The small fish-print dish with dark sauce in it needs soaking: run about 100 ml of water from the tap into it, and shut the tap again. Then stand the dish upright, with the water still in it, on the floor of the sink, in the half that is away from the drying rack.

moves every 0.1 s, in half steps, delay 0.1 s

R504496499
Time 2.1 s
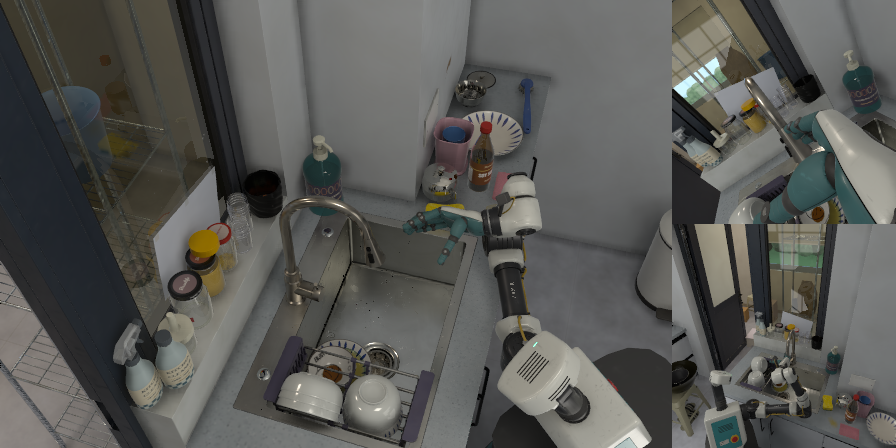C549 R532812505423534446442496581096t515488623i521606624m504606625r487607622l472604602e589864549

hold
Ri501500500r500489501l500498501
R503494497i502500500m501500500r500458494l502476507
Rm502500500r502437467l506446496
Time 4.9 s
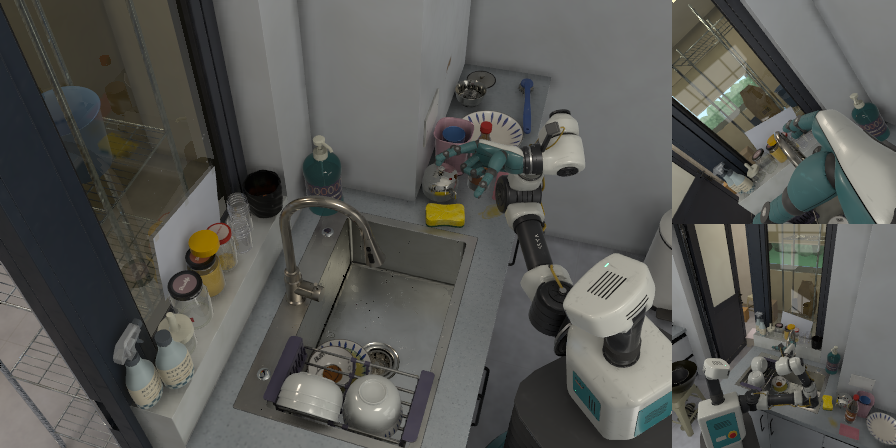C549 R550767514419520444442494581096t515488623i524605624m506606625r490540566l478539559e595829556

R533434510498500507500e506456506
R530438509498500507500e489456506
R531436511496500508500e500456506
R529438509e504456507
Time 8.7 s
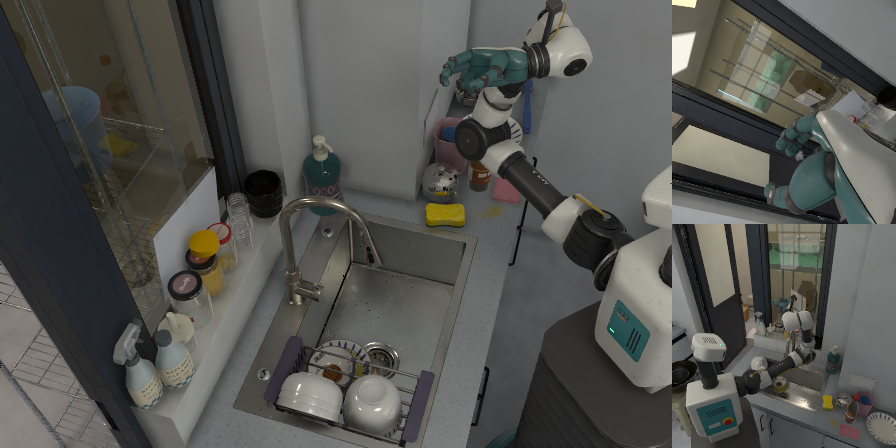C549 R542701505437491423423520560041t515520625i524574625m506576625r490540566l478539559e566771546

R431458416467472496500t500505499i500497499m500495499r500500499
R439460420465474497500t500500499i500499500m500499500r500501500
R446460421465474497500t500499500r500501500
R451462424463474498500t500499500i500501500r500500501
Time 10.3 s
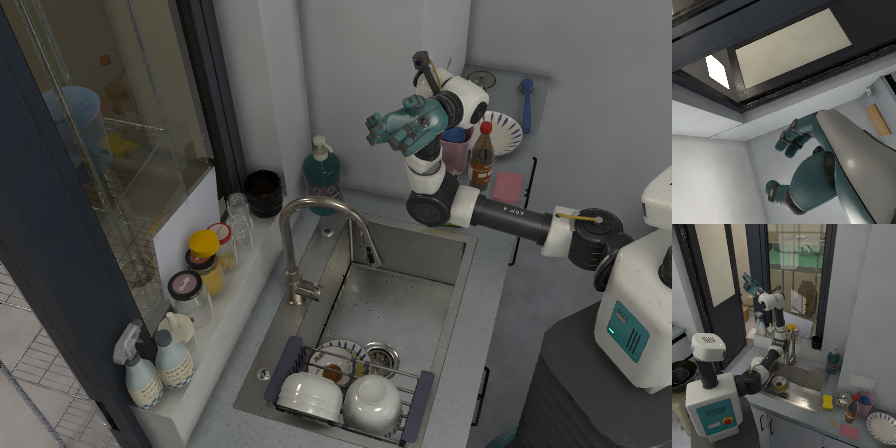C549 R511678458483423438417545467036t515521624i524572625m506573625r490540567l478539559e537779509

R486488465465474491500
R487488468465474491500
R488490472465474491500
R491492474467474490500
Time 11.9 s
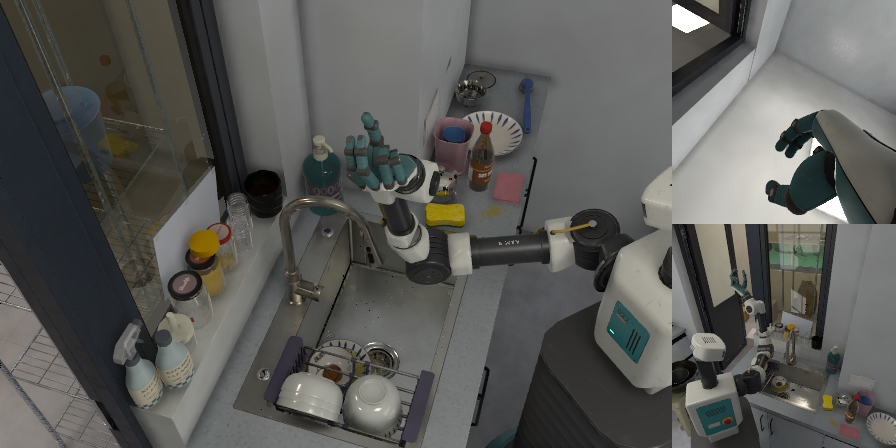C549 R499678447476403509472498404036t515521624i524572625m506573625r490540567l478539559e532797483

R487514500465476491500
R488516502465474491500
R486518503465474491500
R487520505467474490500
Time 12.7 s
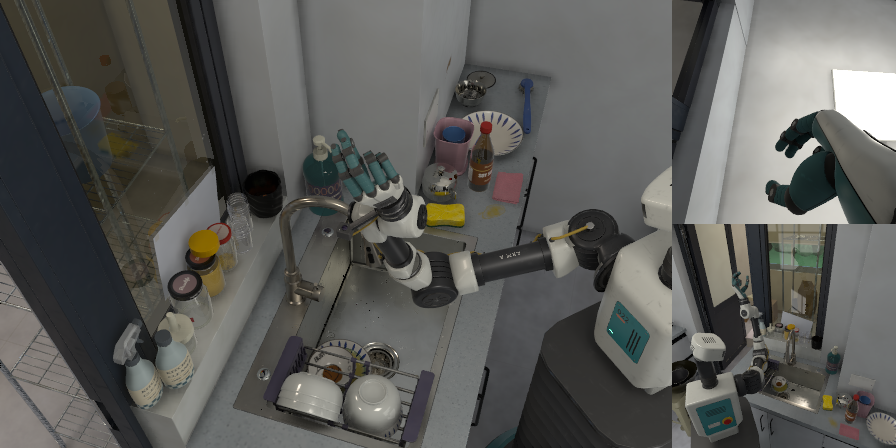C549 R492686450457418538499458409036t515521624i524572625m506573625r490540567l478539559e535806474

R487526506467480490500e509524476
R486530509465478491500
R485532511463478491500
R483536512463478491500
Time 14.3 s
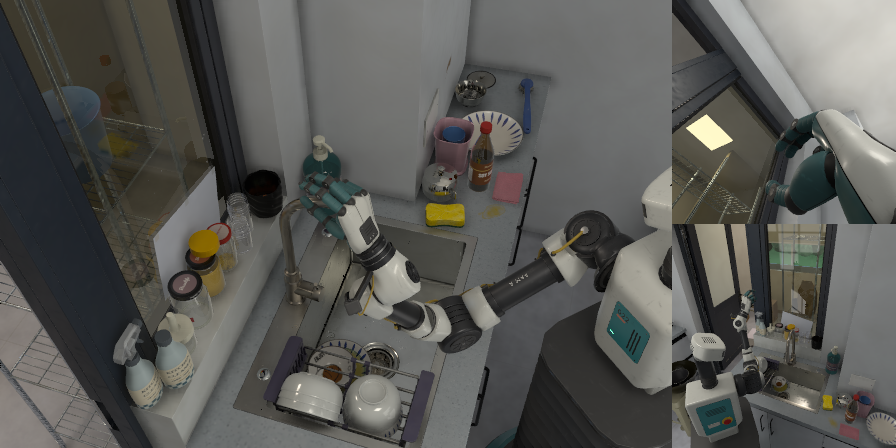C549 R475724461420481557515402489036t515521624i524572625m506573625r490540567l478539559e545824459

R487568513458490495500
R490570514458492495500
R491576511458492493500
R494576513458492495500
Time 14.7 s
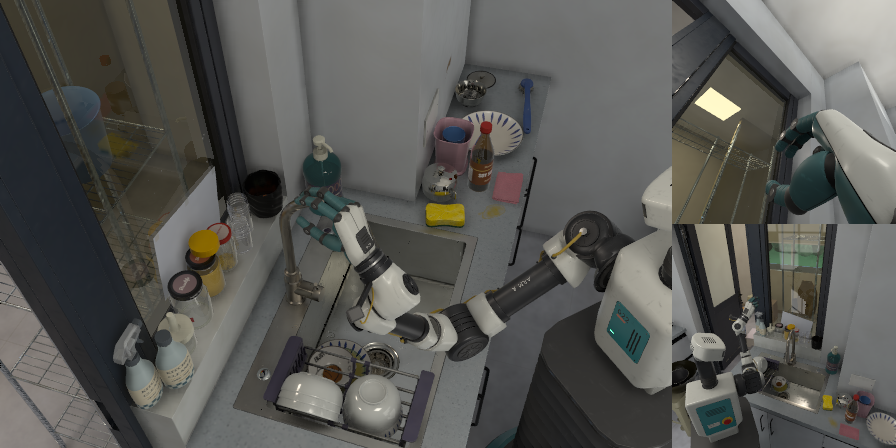C549 R472738464415499553512402517036t515521624i524572625m506573625r490540567l478539559e549828456

R496578512456494496500
R498580511456496496500
R499582511456498494500
R502586512456500494500
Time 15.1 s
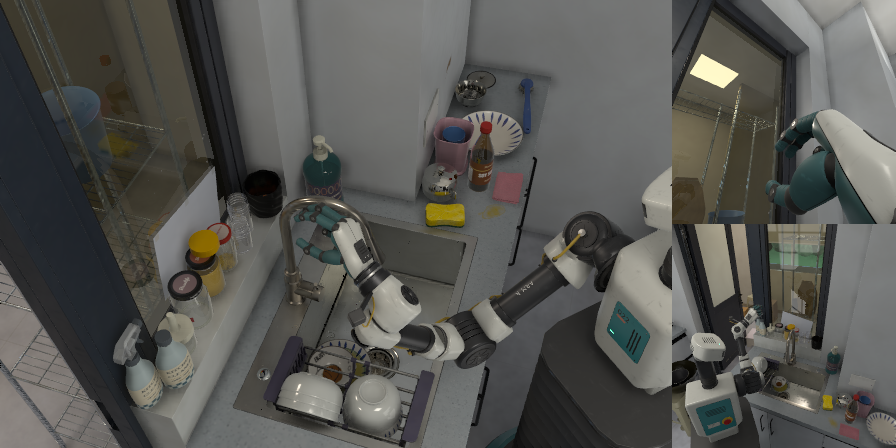C549 R471754466413516548508411544036t515521624i524572625m506573625r490540567l478539559e552832454

R504586511456502496500
R506588513456504496500
R508588512456504496500
R510586511459506497500
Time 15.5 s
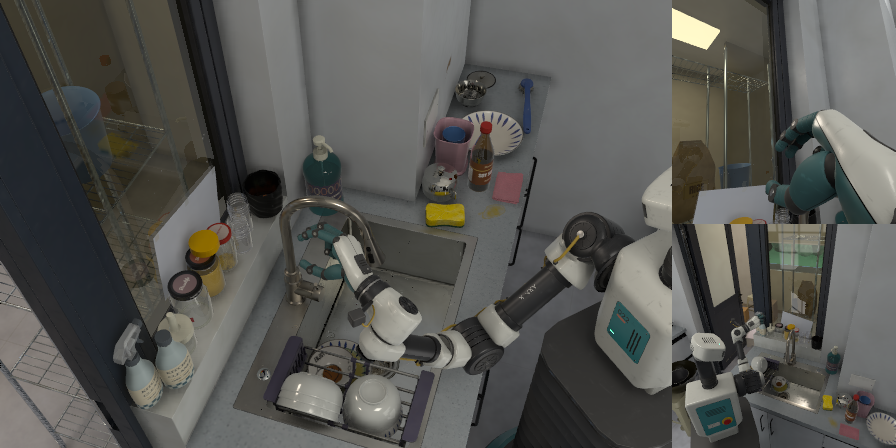C549 R471772468414531542506427568036t515521624i524572625m506573625r490540567l478539559e557836453

R512582511461506497500
R514574510465508497500
R514564510470508498500
R510542505480506498500
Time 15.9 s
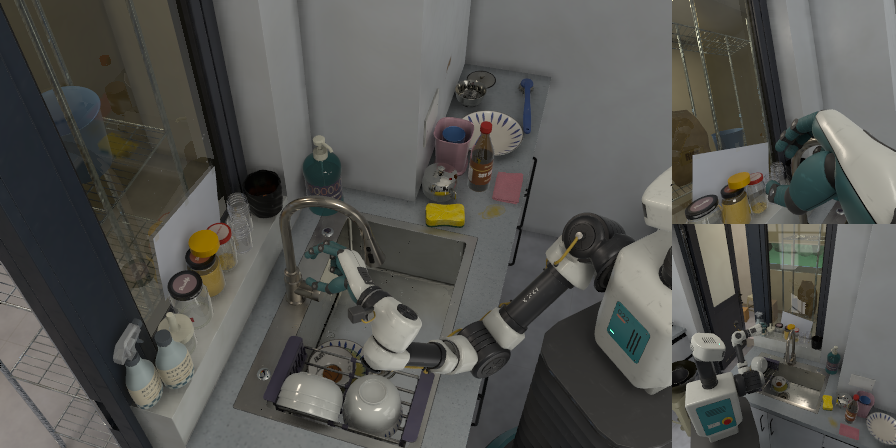C549 R473788470417542536508445583036t515521624i524572625m506573625r490540567l478539559e560840453

hold
R504500499
R504496499
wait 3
R506494498
R506492498
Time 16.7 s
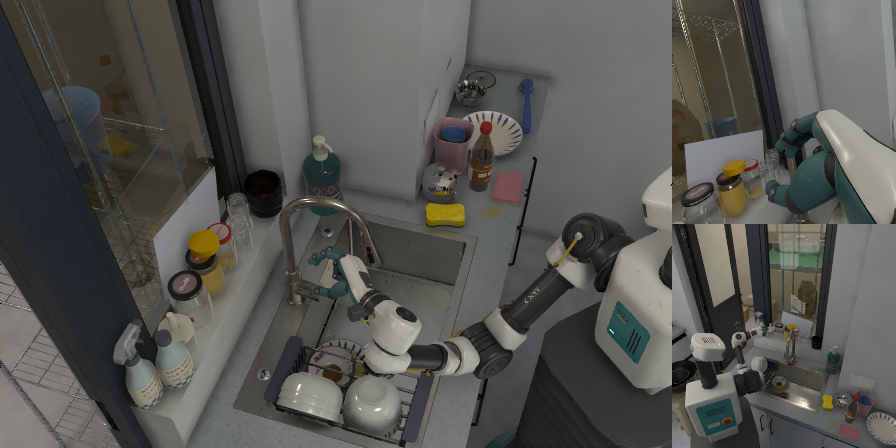C549 R473793471418545535510450586036t515521624i524572625m506573625r490540567l478539559e562841453

R506492498
hold
hold
R503518508490502497500
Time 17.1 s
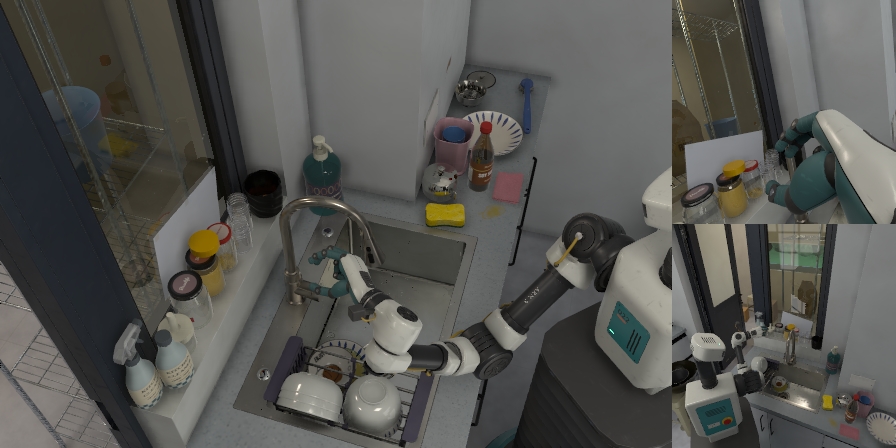C549 R474792471418545535510450586036t515521624i524572625m506573625r490540567l478539559e562841453

R502542518481506494500
R501570529471510491500
R502588537466512488500
R503600541464514487500
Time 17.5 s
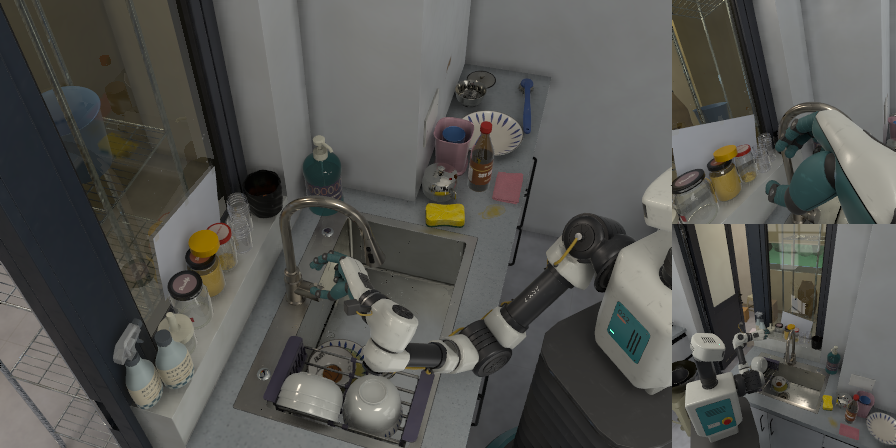C549 R474802474421552532511461592036t515521624i524572625m506573625r490540567l478539559e562842455

R505610545463516485500
R505610545463516485500
R507614546462516488500
R509610545461518490500
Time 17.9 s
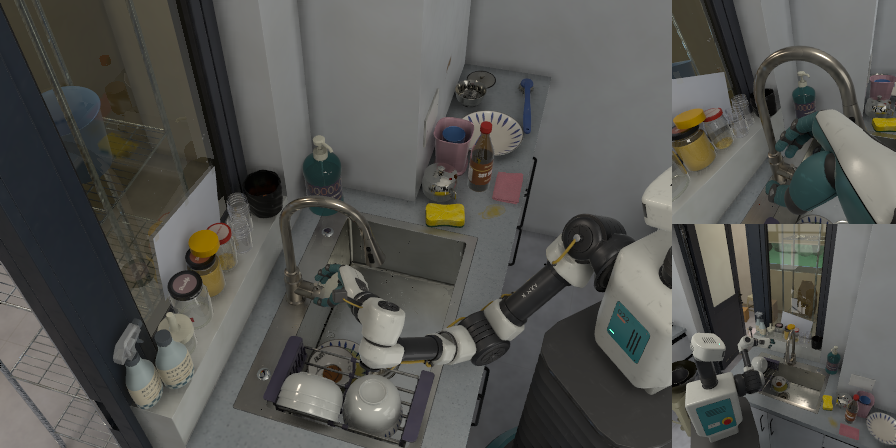C549 R474823483429566525518483597036t515521624i524572625m506573625r490540567l478539559e563846463

R513612544461518492500
R514608542461520492500
R518610540462520494500
R519608538462520494500
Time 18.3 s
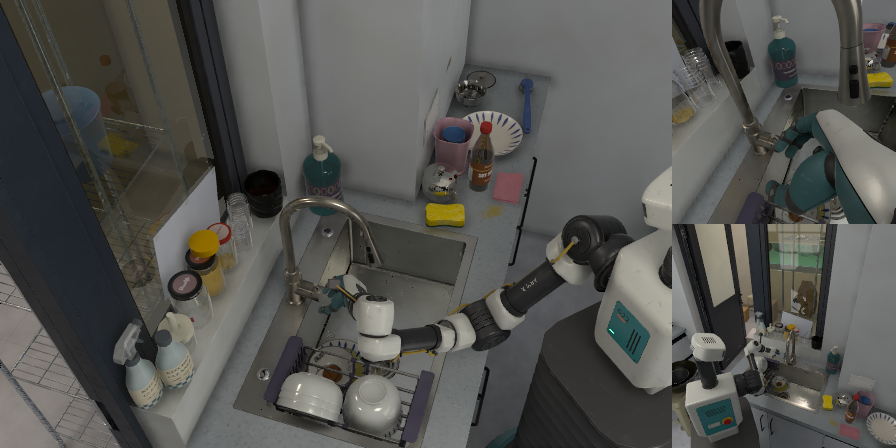C549 R476846491435574515530507595036t515521624i524572625m506573625r490540567l478539559e566850474

R522608535462520494500
R523606530461522492500
R522606528461522490500
R522606526462520488500
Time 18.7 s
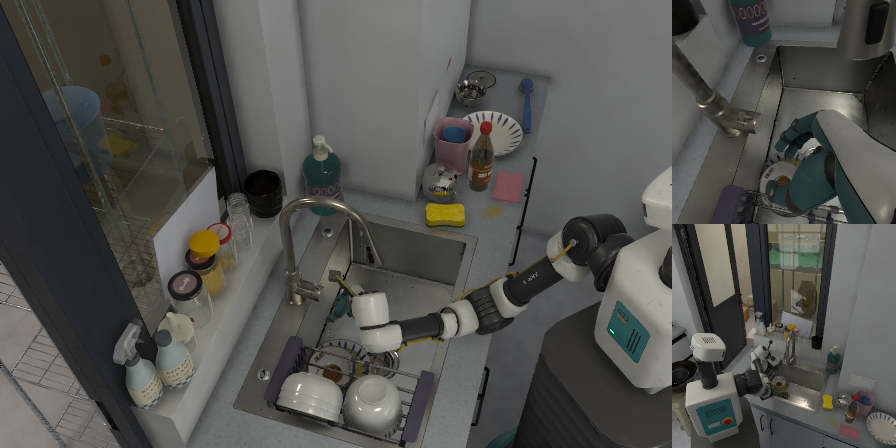C549 R480867497439579505543528586036t515521624i524572625m506573625r490540567l478539559e570852486

R524610526462518488500
R523608524464518487500
R522608522463516485500
R520604521463514485500
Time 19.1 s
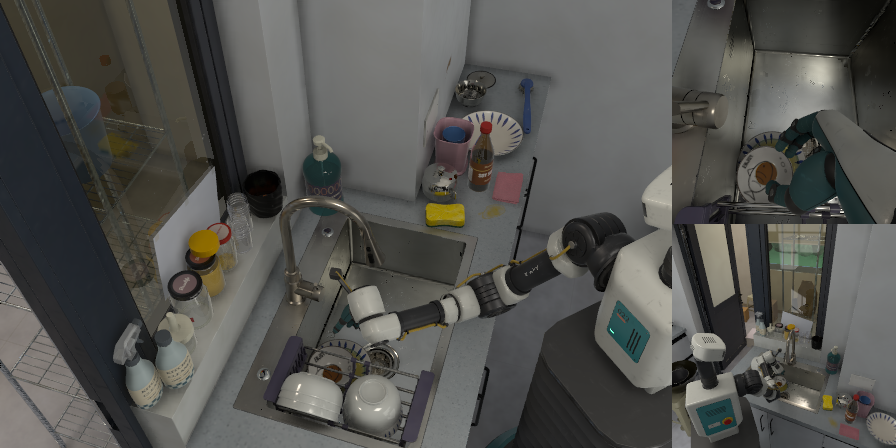C549 R484888501446584492556543571036t515521624i524572625m506573625r490540567l478539559e573852497

R519602519462512488500
R517594518465508491500
R516588516470506493500
R513576513475504496500
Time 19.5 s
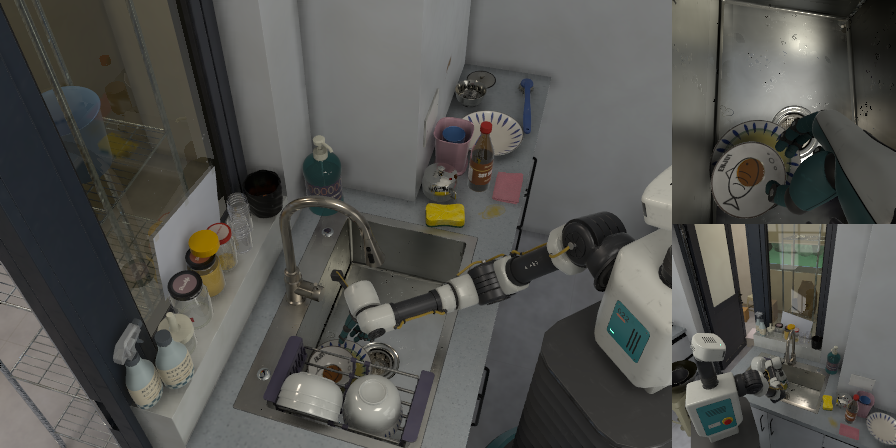C549 R487908504451584476564553555036t515521624i524572625m506573625r490540567l478539559e575851505

R510564511478502499500
R508550510484500501500
R509540508488500502500
R506522504
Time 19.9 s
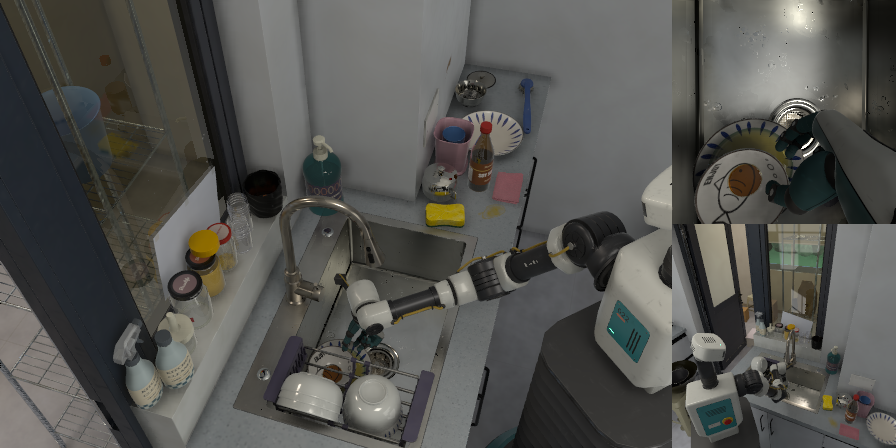C549 R488920506451580466565559547036t515521624i524572625m506573625r490540567l478539559e575850507

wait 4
R501496497
hold
hold
hold
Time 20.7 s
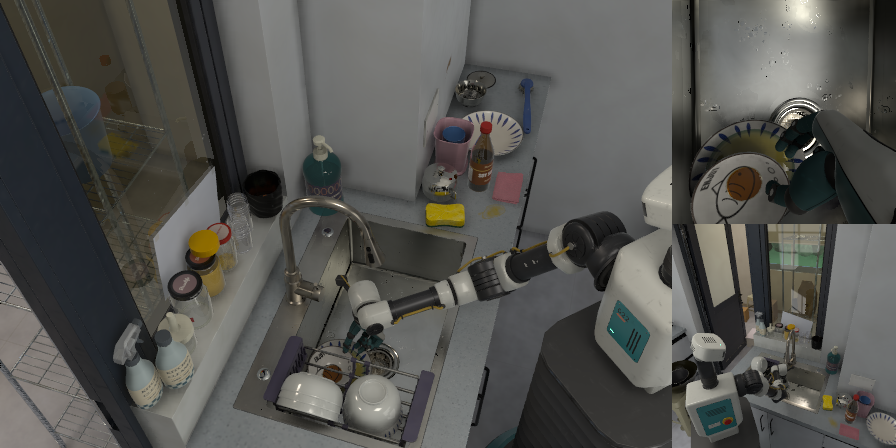C549 R489923506451580465565560546036t515521624i524572625m506573625r490540567l478539559e575850507

R495510498t500504501i500496501m500495500
R490522495
R485530494t500504500i500495500m500495500
R488526496t500505500i500493500m500495500
R490522497t500505500i500494500m500495500
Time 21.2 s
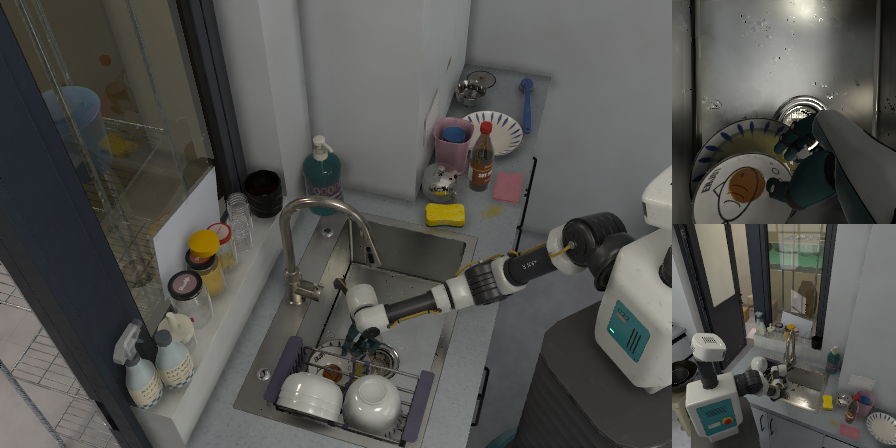C549 R487926506451580465565560546028t515525625i524568626m506568625r490540567l478539559e572850503

R492516496t500505500i500494500m500495500
Rt500505500i500493500m500495500
R500500500t500505500i500498500m500495500
Rt500505500m500495500
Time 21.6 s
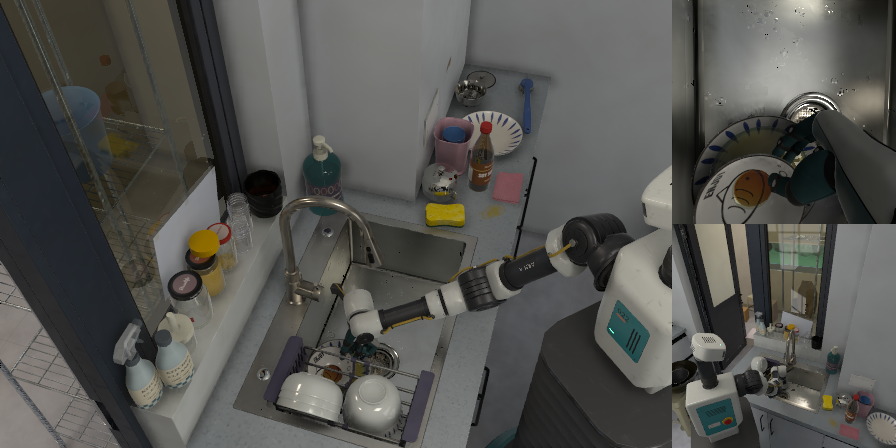C549 R485931506451580465565560546015t515531625i524560626m506561626r490540567l478539559e568848498

Rt500505500m500494500
Rt500505500m500494500
Rt500505500m500500499
Rt500505499
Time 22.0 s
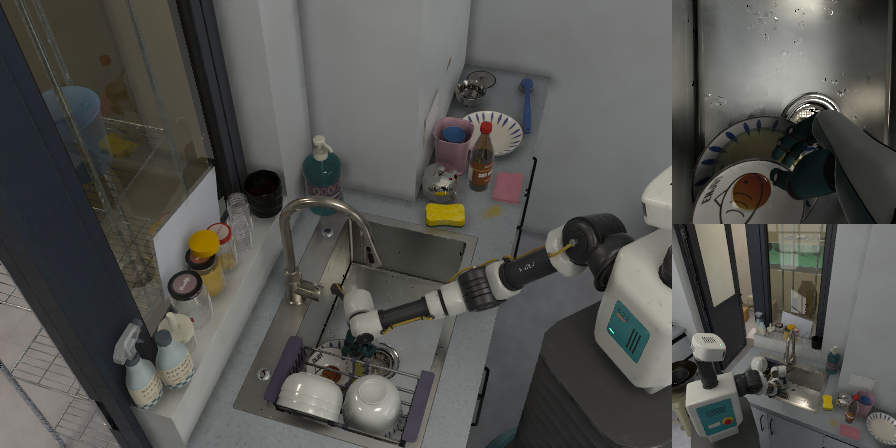C549 R485931506451580465565560546006t515537625i524560626m506555626r490540567l478539559e568848498

Rt500506498i499495499m500495498r500500499
Rt501516493i498490496m499488496r500500497l501500498
Rt503525488i498486495m499484493
Rt504528486i498488495m499484492r500500497l501500497
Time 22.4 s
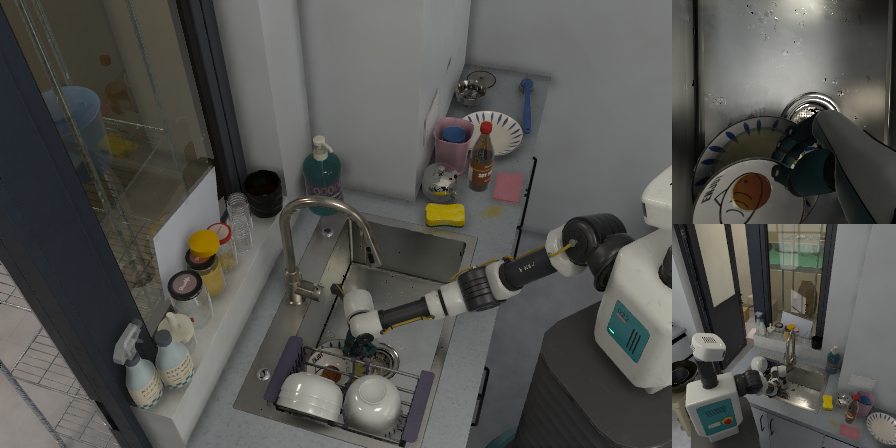C549 R485931506451580465565560546000t515541624i523556625m506555626r490540565l479539559e568848498

Rm499485492r500500497
Rt503527486r500500497l501500498
Ri498488495r500500497l500500498
Rr500500497l500500498
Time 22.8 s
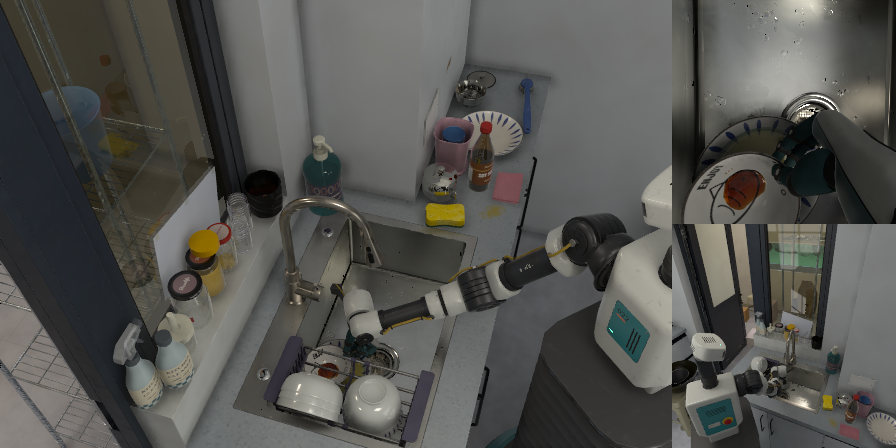C549 R485931506451580465565560546000t516542624i523555624m504552625r490540562l479539556e567848498

hold
R504492499t502527486r500501497l500501498
R506482500
R513470506500498500500
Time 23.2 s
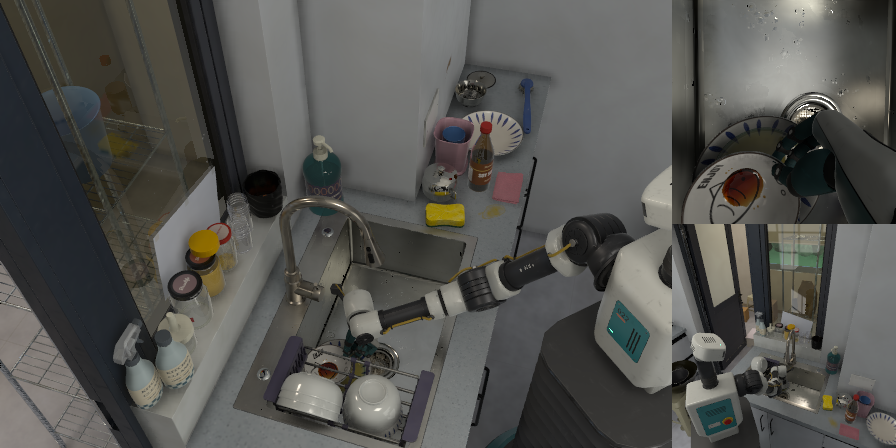C549 R485931506451580465565560546000t516542623i523556625m504552625r491540558l479540553e568848498

R522458514500496500500r499501499l500501499
R532450521500492500500
R548450528500488500500
R559456537500484500500t501527486r500502499l500501499
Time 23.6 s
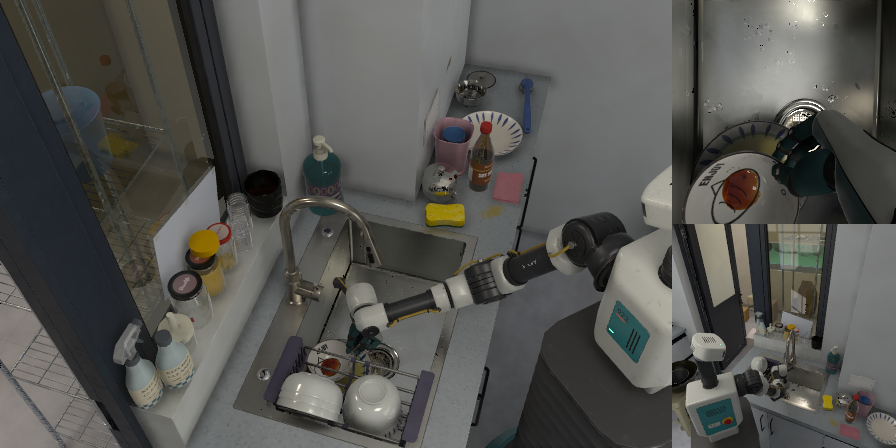C549 R487926507452580465565560547000t516542624i523556625m504552625r490541557l478541552e573850506

R567466542502482499500
R570476544502480499500
R572486543502480499500
R572494543501480497500
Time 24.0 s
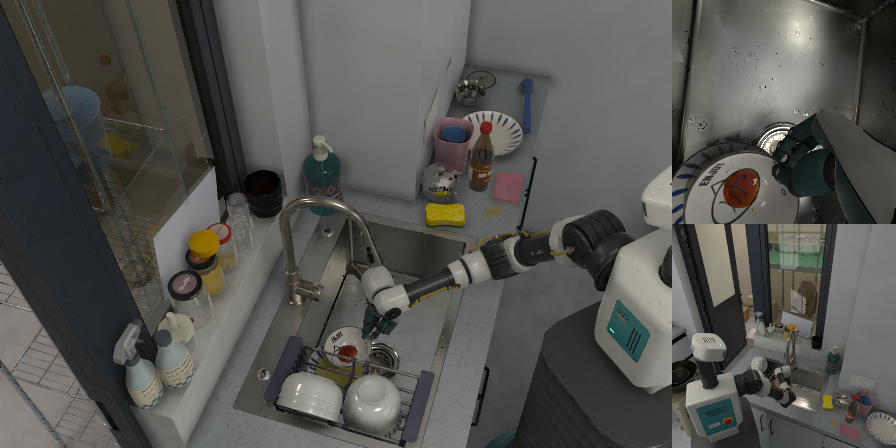C549 R500918515457581461559559555000t516542624i523556625m504552625r490543556l478542551e585846523

R572502543501482497500
R567512541501484497500
R562524538501486497500
R551532531501488497500
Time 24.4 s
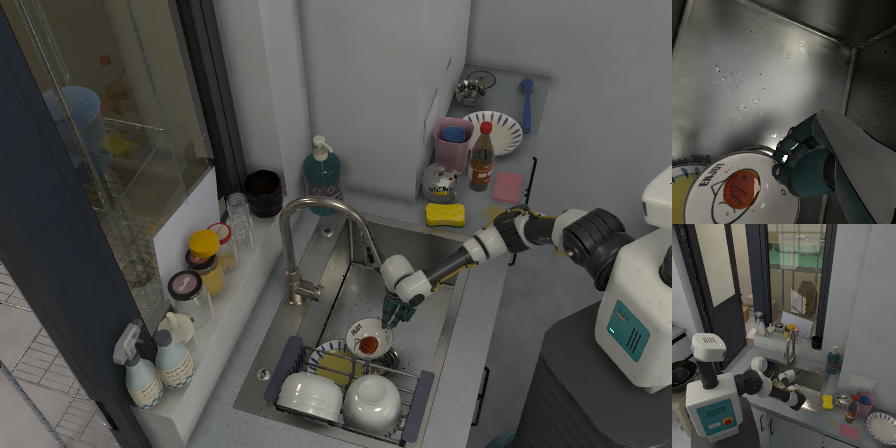C549 R513919523463582457553557563000t516542624i523556625m504552625r490543556l478542551e594838537

R537536523500492500500t500526486m501486491
R526538514500494500500
R518536509
R510530503t499527487m498487493
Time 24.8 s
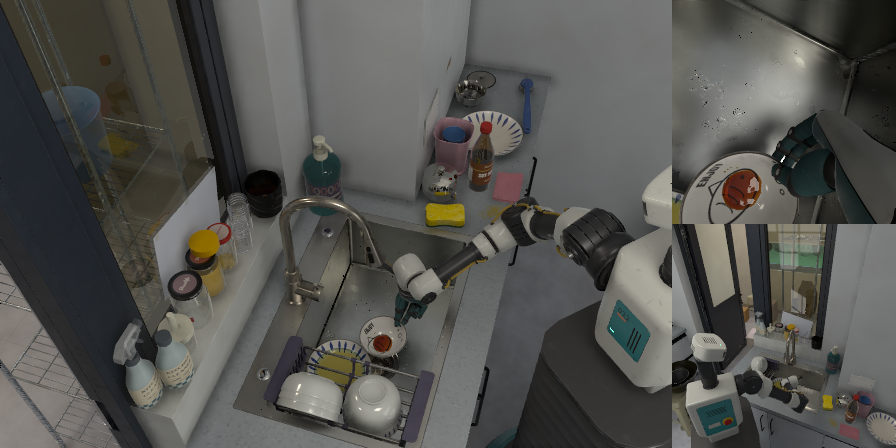C549 R521926528466583455550556566000t516542623i523555625m507552625r490543556l478542551e599837539

R504522501
R502514499m499486492
R502506499m501485491
hold
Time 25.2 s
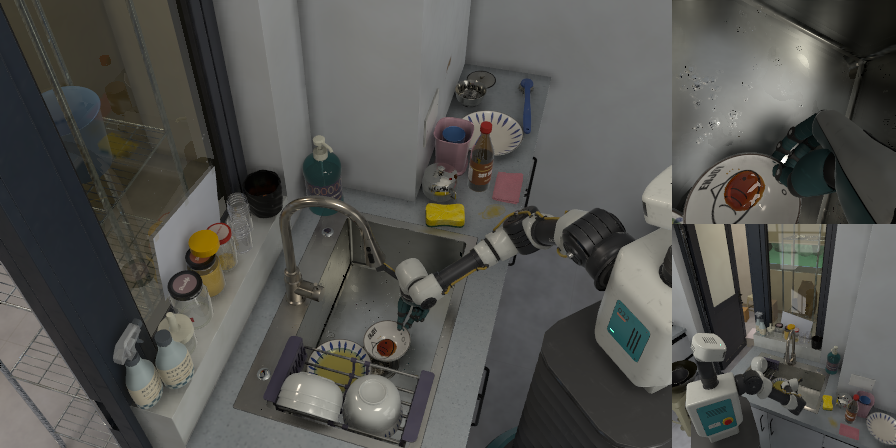C549 R523932529467583455549556566000t515542624i523555624m504552625r490543556l478542551e600841536

Rm499486492
hold
hold
Rt502527486m500485491
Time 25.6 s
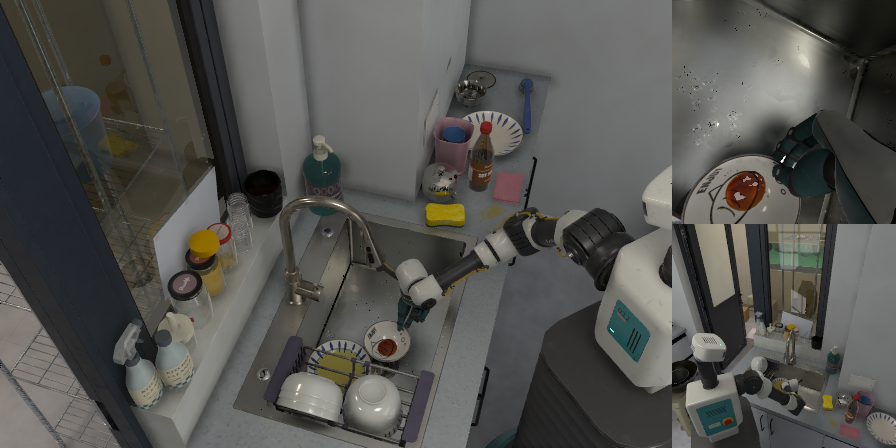C549 R523932529467583455549556566000t514542624i523555624m504552625r490543556l478542551e600841535

hold
hold
Rm498486492
hold
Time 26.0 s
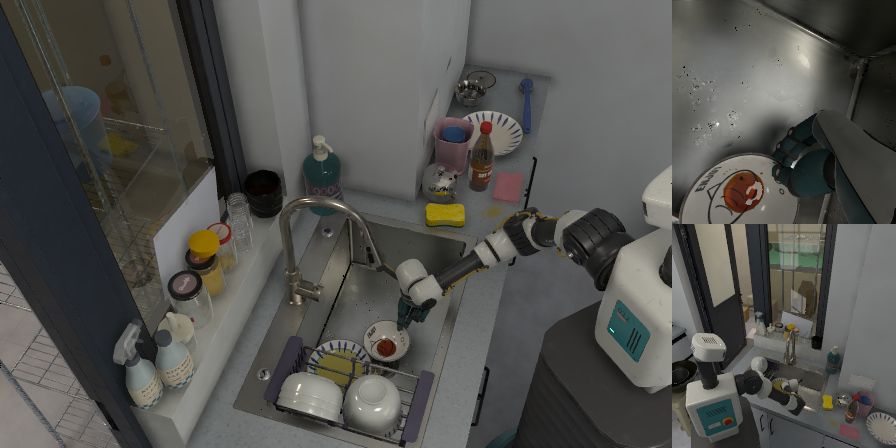C549 R523932529467583455549556566000t515541624i523555624m508553625r490543556l478542551e600841535

hold
hold
hold
hold
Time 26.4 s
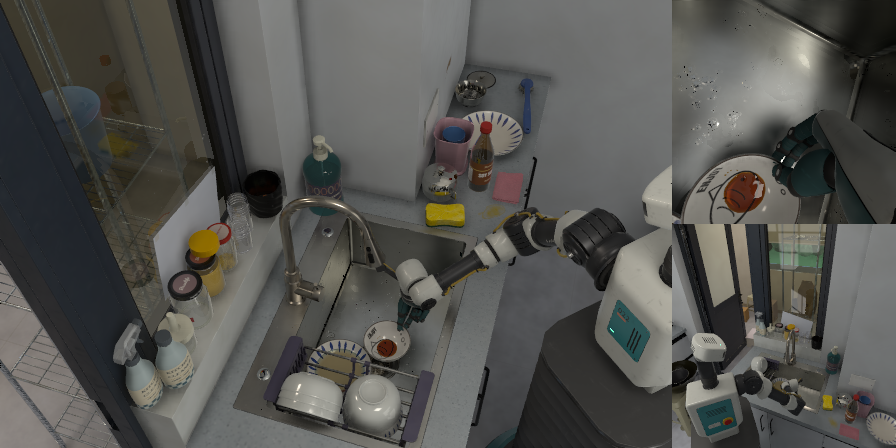C549 R523932529467583455549556566000t515542624i523555624m506553625r490543556l478542551e600841535

hold
hold
hold
hold
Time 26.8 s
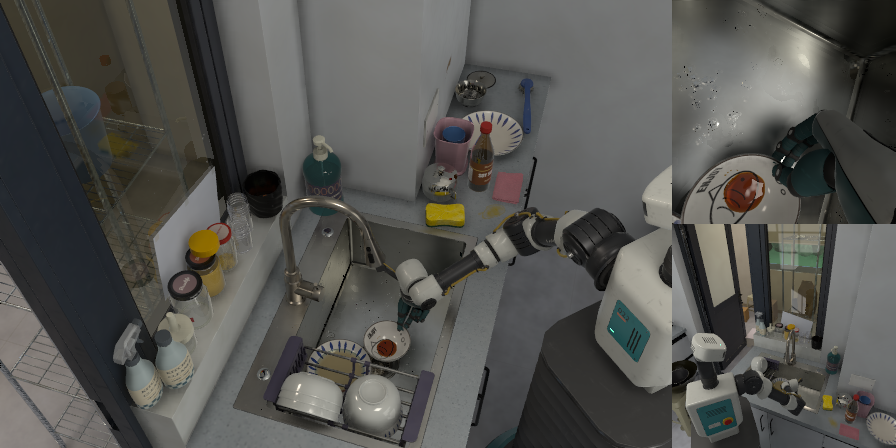C549 R523932529467583455549556566000t515542624i523555624m506553625r490543556l478542551e600841535

Rm499485491
hold
hold
hold
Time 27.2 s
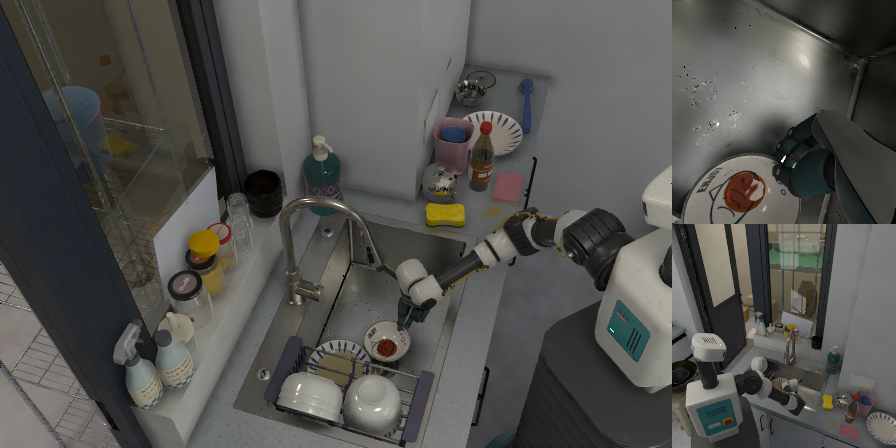C549 R523932529467583455549556566000t515542624i523555624m505552625r490543556l478542551e600841535

hold
hold
hold
hold
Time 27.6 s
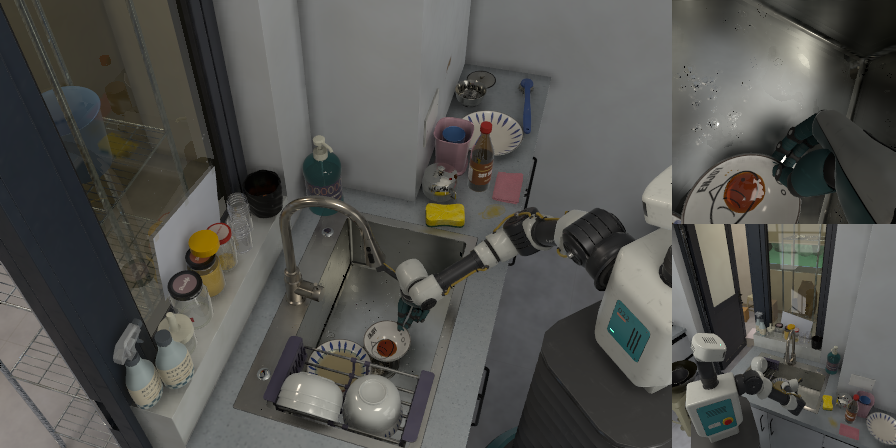C549 R523932529467583455549556566000t515542624i523555624m505552625r490543556l478542551e600841535

hold
hold
hold
hold
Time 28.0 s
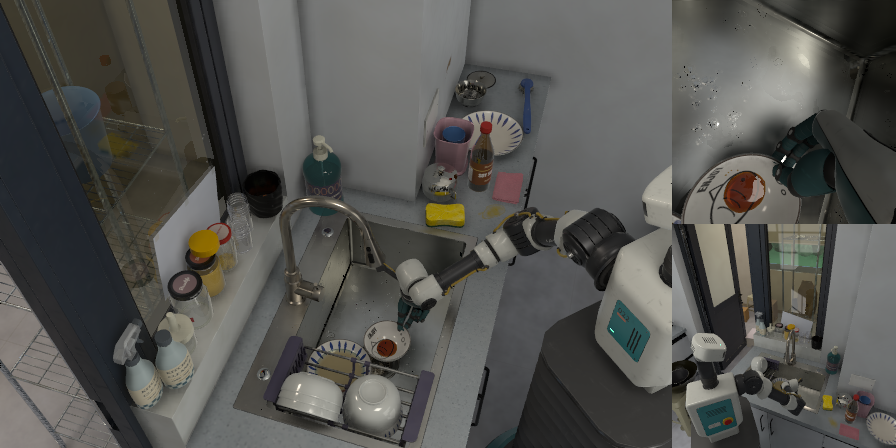C549 R523932529467583455549556566000t515542624i523555624m505552625r490543556l478542551e600841535

hold
Rt501522490i498491496m500487492
Rt500508497i499496499m500495498
Rt500499500i500501500m499501500
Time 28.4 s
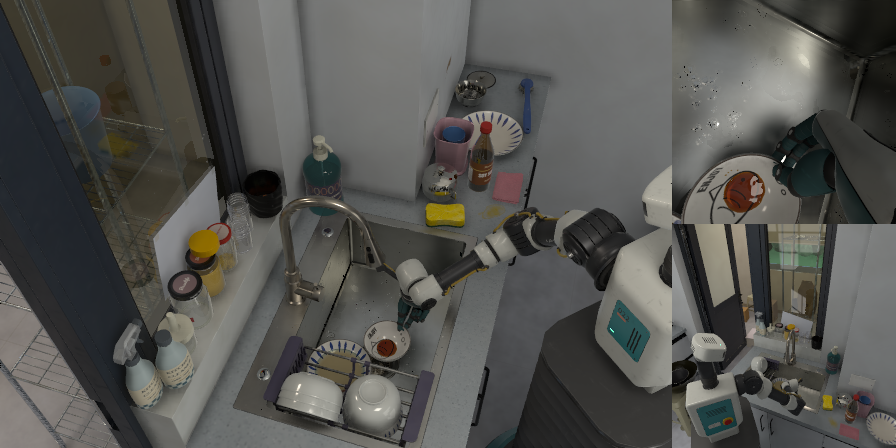C549 R523932529467583455549556566000t515542624i523555624m506552625r490543556l478542551e600841535

Rt500498500i500503500m499503500
Rt500496500i500505500m499505500
Rt500483500i501516501m499513500r500499502l500499501
Rt500483500i501516501m500517500r500498506l501498505
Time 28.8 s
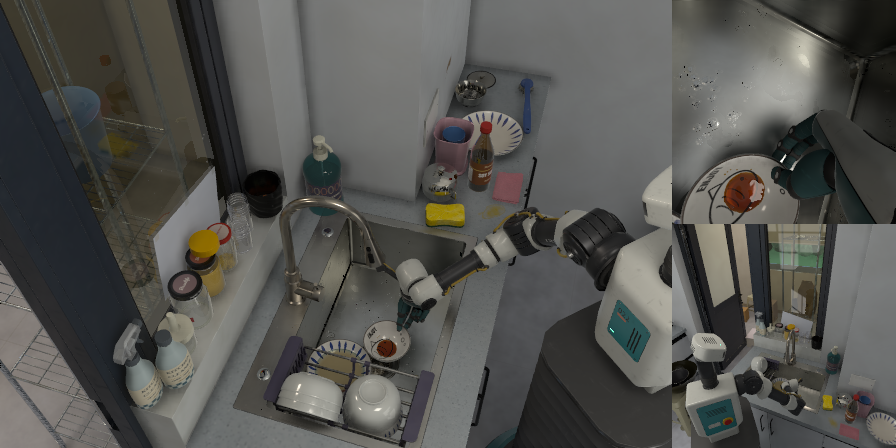C549 R523932529467583455549556566004t515538624i523558624m505556625r490543556l478542551e600841535

Ri501509500m501513500r500499504l500498504
Rt500495500i500502500r500497504l501499505
Rr500498504l501499504
Rm501500500l501499504
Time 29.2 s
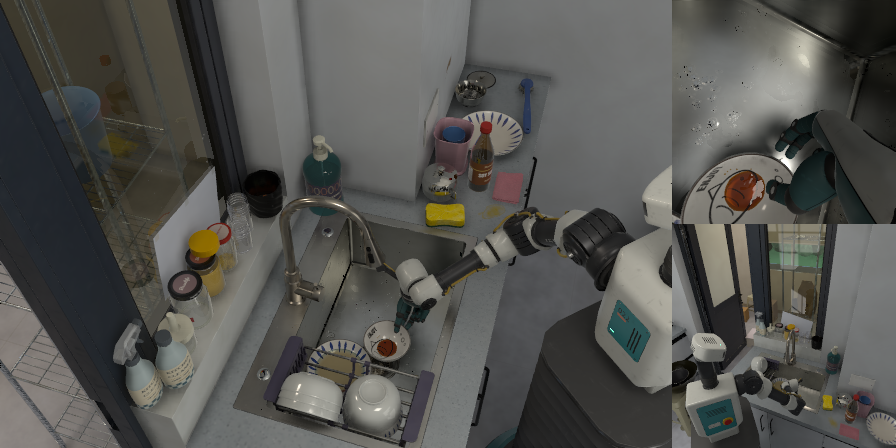C549 R523932529467583455549556566035t515522624i524572625m506572625r490541561l478540556e600841536

Rl500500502
Rr500501502l500500501
hold
hold
